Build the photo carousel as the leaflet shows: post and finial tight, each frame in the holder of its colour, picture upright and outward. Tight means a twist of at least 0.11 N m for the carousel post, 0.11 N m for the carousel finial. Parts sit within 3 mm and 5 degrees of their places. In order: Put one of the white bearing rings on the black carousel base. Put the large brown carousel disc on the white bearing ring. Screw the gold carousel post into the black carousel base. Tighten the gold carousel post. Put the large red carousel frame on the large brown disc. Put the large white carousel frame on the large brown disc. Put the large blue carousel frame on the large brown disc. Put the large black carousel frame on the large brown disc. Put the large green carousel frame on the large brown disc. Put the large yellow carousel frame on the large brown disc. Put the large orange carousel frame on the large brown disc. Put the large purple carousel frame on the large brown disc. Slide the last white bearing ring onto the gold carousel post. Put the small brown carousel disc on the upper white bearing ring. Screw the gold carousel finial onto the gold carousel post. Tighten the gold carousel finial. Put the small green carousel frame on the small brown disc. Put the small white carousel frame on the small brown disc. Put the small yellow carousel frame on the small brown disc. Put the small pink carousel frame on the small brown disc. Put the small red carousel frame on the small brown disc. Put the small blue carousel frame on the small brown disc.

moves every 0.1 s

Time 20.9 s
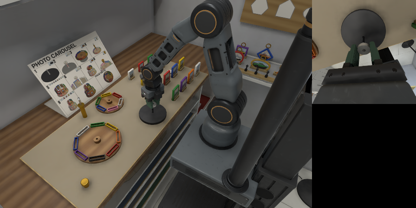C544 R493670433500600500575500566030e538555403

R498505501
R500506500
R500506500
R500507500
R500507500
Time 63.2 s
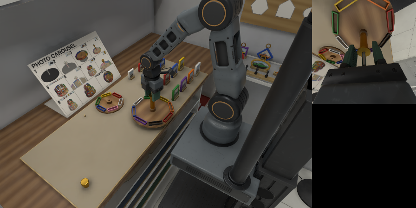C544 R493657433501600498573498432041e542548400

R500500500500442500500
R500500500500443500500
R500500501500444501500
R500500501500442501500
R501500500501442500500
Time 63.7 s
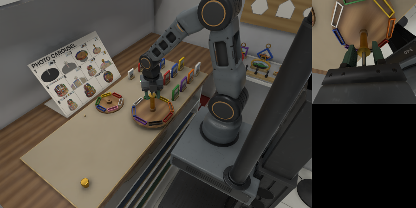C544 R493657433502600499596499529041e542548400

R500500500501443500500
R500500500500443500500
R500500501500443500500
R500500500500443500500
R500499500500444500500
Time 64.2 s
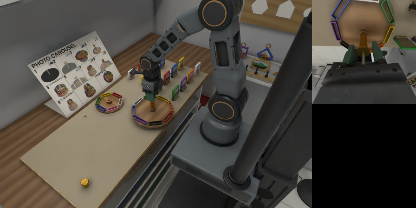C544 R493657433501600501525498597041e542548400

R500499500500443500500
R500500500500445500500
R499500500500454500500
R499500500500466501487
R500500500500481501500
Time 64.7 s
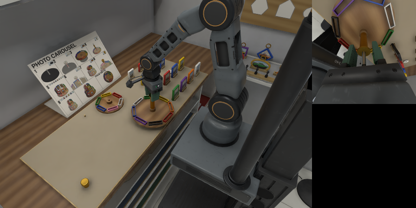C544 R493657433500600501442499582041e543548399

hold
hold
hold
hold
R500500500500502500500
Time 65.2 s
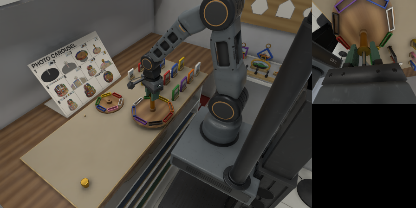C544 R493657433499600501438498578031e543548399

R500500500500510500496
R500500500500522499500
R500500500500536499500
R500500500500546500500
R500500500500551500500
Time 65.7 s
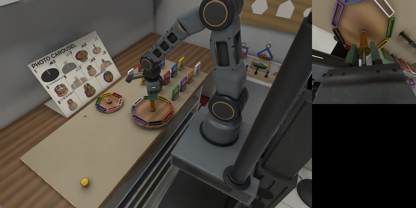C544 R493657433501600502490498599031e543548399

R500500500500552500500
R500500501500552500500
R500500501500553500500
R500500501500553500500
R500500501500552500500
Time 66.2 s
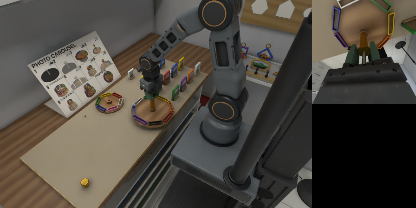C544 R493657433502600501575498567031e542548400

R500500501500552500500
R500500501500553500500
R500500501500553500500
R500500501500552500500
R501500501500552500500
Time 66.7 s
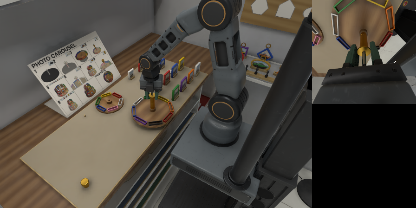C544 R493657433502600499598498478031e542548400

R501500501500552500500
R501500501500553500500
R501500501500552500500
R501500501500552500500
R501500500500551500500
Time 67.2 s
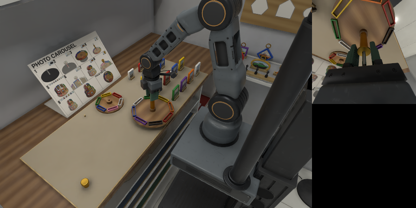C544 R493657433500600498540498408031e542548400

R501500500500545500500
R501500500500538500500
R501500500500531500500
R500500500500527500500
R500500500500522500500
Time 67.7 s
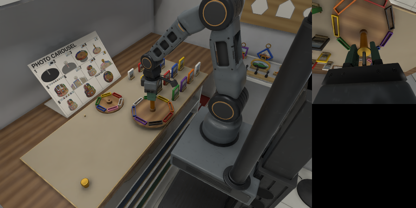C544 R493657433499600499481498402031e542548400

R500500501500516500500
R500500501500510500500
hold
hold
R500500501500500500514
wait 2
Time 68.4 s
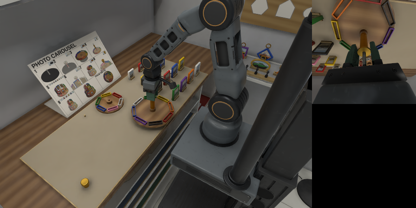C544 R493657433499600499470498405031e543548400

hold
hold
hold
R500499499
R500494500
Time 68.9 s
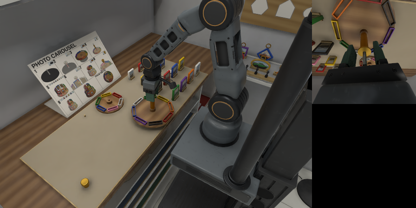C544 R493657433499600499470498405045e543548400

R500486500
R500476500
R499467500
R499456500
R500448500
